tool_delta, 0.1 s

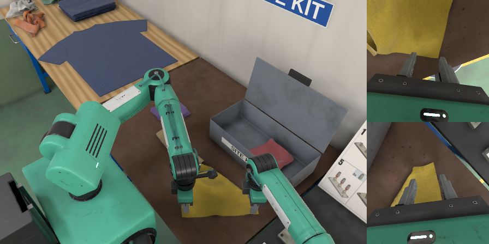R 220 966 547, 0 100 -1, -2 -1 -100, 48. L -11 958 548, 1 100 0, 2 0 -100, 49. Base. Camera 1012, -1 71 70, 100 2 0

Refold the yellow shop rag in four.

R499498500 L500499500 B500500500
